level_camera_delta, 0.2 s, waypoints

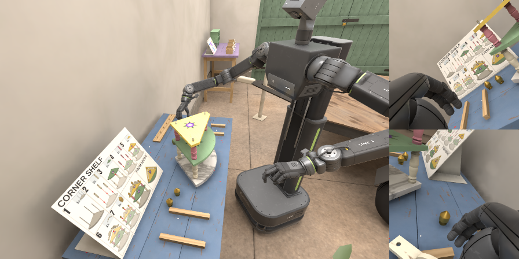R -85 629 1063, 22 92 -33, -74 -6 -66, 30, tips 13 18 104, 18 61 105, 3 61 105, -10 61 103, -23 63 92. L 256 553 477, -50 87 -3, 87 50 5, 36, tips 13 -15 104, 20 -63 106, 5 -63 105, -8 -34 56, -18 -33 50. Base. Camera 729, -2 55 83, 100 4 0

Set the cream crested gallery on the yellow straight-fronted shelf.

R499501494498498500500t500499500i500499500m500500500r500500500l500500500 L500500500500500501500t500500500m500500500r500500500l500500500 B500500500
